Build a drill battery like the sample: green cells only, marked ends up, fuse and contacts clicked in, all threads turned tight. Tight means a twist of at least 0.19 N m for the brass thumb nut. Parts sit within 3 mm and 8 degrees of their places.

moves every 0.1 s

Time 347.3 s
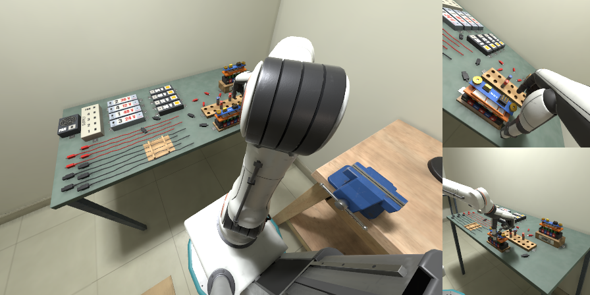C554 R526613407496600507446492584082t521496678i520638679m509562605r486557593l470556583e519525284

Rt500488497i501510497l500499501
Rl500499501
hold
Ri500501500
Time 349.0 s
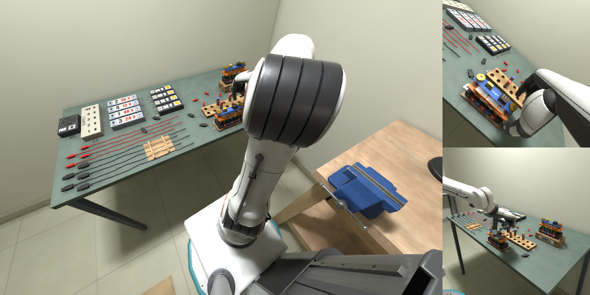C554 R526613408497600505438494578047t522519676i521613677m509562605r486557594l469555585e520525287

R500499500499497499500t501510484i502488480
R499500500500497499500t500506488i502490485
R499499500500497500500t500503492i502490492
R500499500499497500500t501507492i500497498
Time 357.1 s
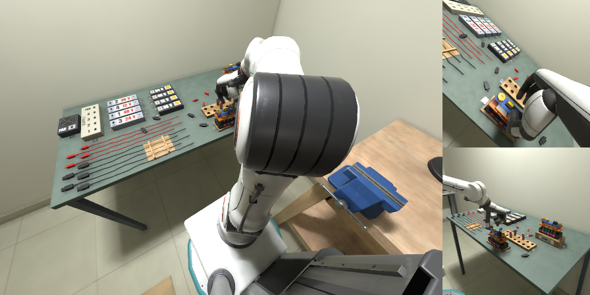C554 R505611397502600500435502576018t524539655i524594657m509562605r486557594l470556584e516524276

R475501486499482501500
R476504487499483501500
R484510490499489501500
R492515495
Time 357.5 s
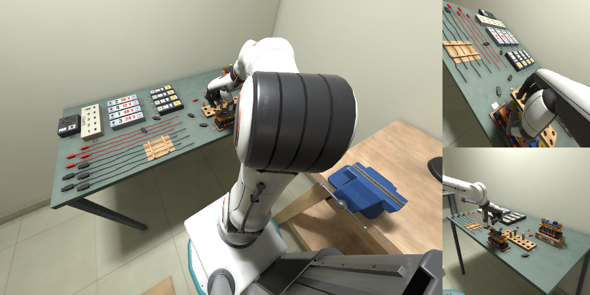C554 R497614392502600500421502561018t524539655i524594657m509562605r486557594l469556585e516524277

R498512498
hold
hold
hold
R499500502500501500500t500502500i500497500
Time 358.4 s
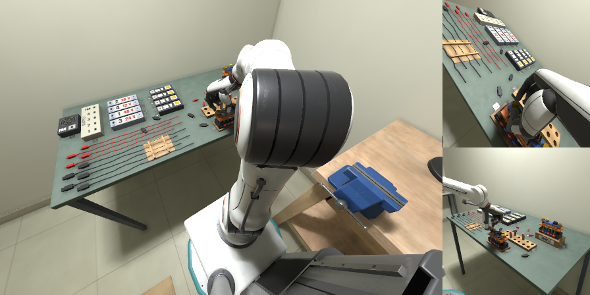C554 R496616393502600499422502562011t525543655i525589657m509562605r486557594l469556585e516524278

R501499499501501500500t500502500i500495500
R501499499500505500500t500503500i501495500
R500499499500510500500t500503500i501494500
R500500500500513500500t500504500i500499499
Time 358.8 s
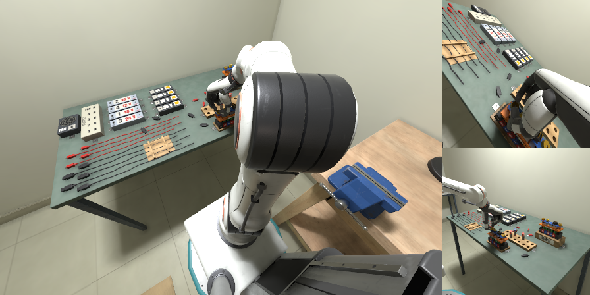C554 R496616393501600499427502568007t524545655i526584658m509562605r486557594l469556585e516524276

R501500499501513500500t500503498i500495497m500500499r500500499
R501500499501513500500t502511494i502488493m500500496r500500496l501500497
R500500499501513500500t503518491i504481490m500499495l501501496
R500499499500513500500t504521490i504480489m500500495r500500496
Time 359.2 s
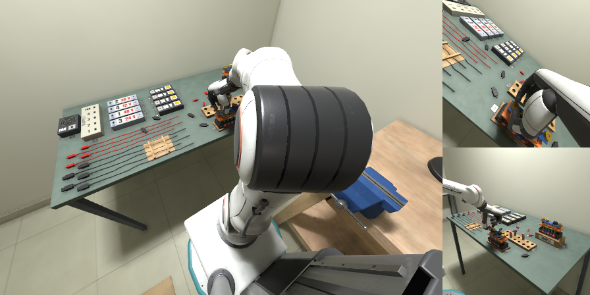C554 R497616393501600499440501580006t523545655i526584657m509562603r486557591l470556583e516524270

R500499499500512500500t504522490i503479489m500500495r500500496l501501496
R500500499500513499500i503479488m500500496r500500496
R501500500501513499500t507522489m500500496r500501496l501501497
R501500500501513500500m500500496r500501496l500501497
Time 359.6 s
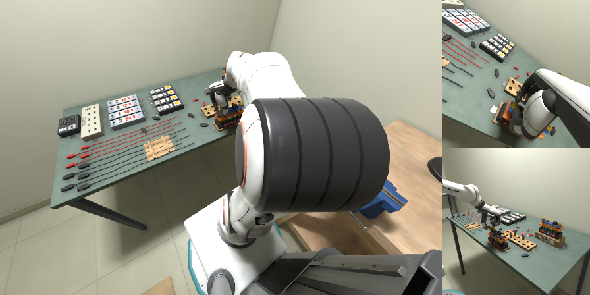C554 R497616393501600499458501591006t520546655i525584657m509562596r486558586l470557578e516525266

R501500499500513500500m500500496r500501496l500501497
R500500499500513500500m500500496r499501496l500501497
R500499499500513500500
R500499499500510499500t509522489m500501497r499502498l500501498
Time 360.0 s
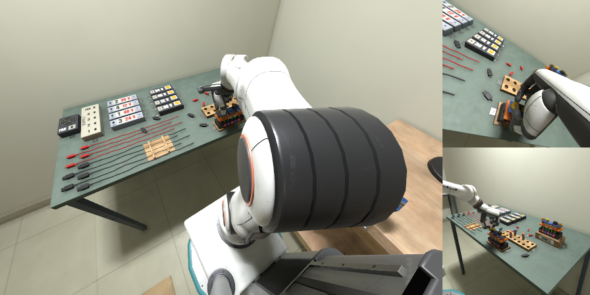C554 R497616393500600499476501597006t519546655i526584657m509562591r486559581l469559574e516525263

R500500499500507499500
R500499499500505500500
R500499499500505500500t510522489m500501499r500502499l500500499
R500500500500499500500
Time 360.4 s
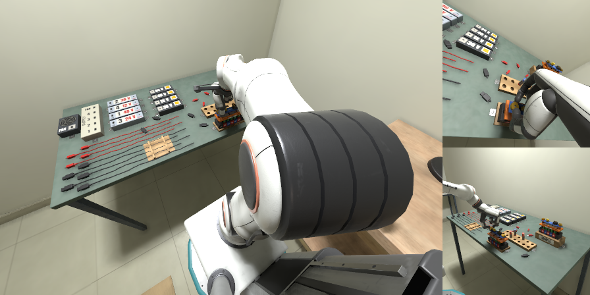C554 R497616393500600499484501599006t519546655i526584657m509563589r486560580l469560573e517525263

hold
hold
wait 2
R500499499t506514494i502488494
Rt501502499i500498499
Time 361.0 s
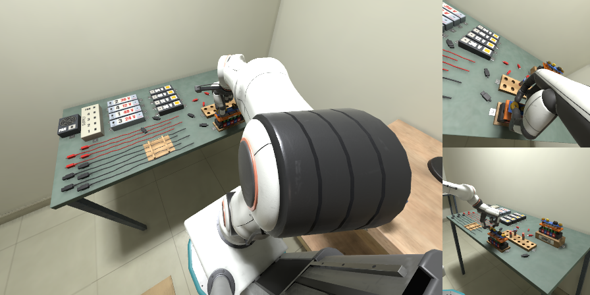C554 R497616393500600499481502598007t520546655i526583657m509564589r486562580l468559572e517525263

Rt500499500i500501500
Rt500498500i500502500
Rt500497500i500503500
R500499500t501495500i499506500m500499504r500499502l500499502
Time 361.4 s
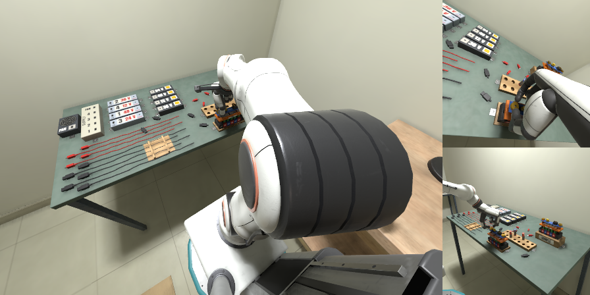C554 R497616393500600499482501598010t520543655i526586657m509564589r486561580l468559572e517525263

Rt502491500i498510499m500498509r500497508l502496504
R500498500t502488501i498514499m500497511r500498505l501499506
R500489499t499486511i497516509m500499510r500496506l502497506
R501477499t498487518i497516520m500501507r500497505l501499507
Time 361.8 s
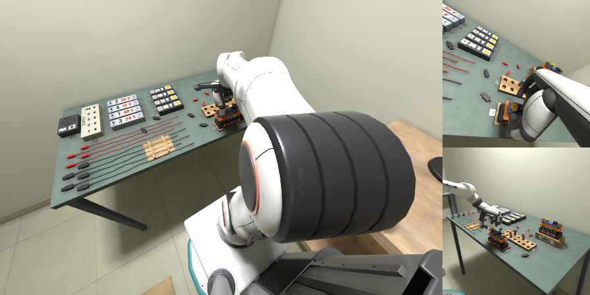C554 R497613393500600499482501598033t521528663i522605664m509561602r486557588l470556579e517525262

R504464495t500490517i499507516r500498505l501499506
R507458489i500503508m500500502l500500503
R508455485i500501502r500501502l500500502
R509456484t500498501m500500501r500501502
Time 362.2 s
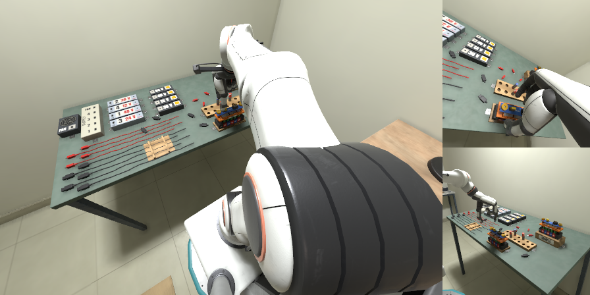C554 R499598389500600499482501598044t522521676i522611677m509562605r486556592l470555584e517527255

R508462486t500500499r500501502
R506471489t500500499
R503485494
hold
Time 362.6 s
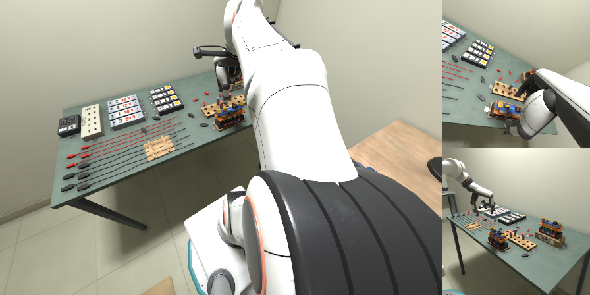C554 R501585384500600499481501598045t522521675i521612677m509562605r486557593l470555585e517528250

Rt500500501
hold
hold
hold
R501500500
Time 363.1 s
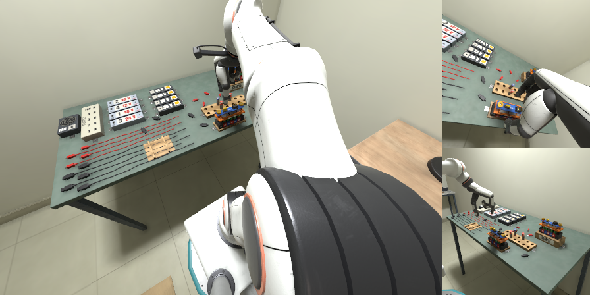C554 R501585384500600499481501598045t522521676i521612677m509562605r486557593l470555585e517528251

R501500501
hold
hold
hold
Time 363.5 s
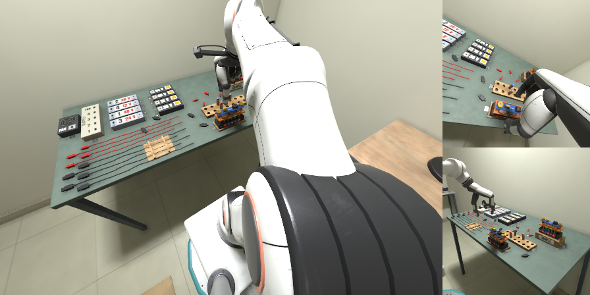C554 R502585384500600499481501598045t522521676i521612677m509562605r486557593l470555585e517528251

hold
hold
hold
hold
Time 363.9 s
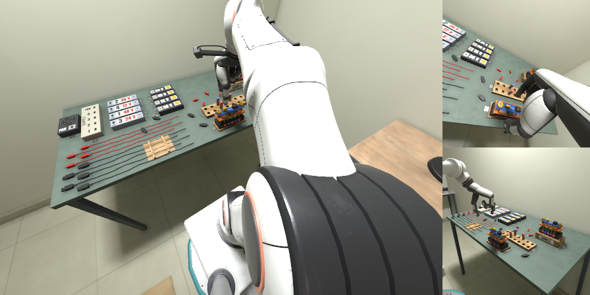C554 R502585384500600499481501598045t522521676i521612677m509562605r486557593l470555585e517528251

hold
hold
hold
hold
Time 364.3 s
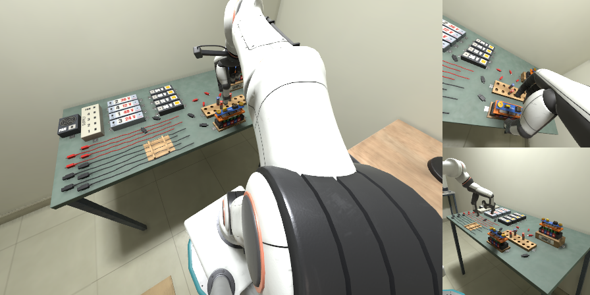C554 R502585384500600499481501598045t522521676i521612677m509562605r486557593l470555585e517528251

done
